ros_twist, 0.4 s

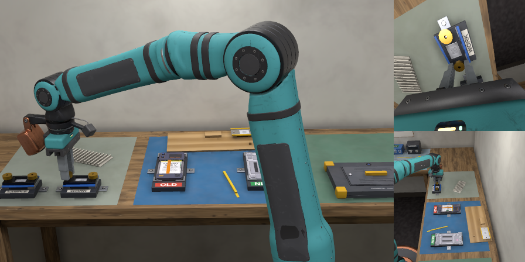R 603 374 52, 0 0 -100, -79 61 0, 24. Camera -651 640 696, 81 -42 -40, -47 -88 -2

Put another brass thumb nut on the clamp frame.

twist: {linear: {x: 0.002, y: 0.000, z: 0.002}, angular: {x: 0.01, y: 0.00, z: -2.02}}
gripper: {position: 0.019}
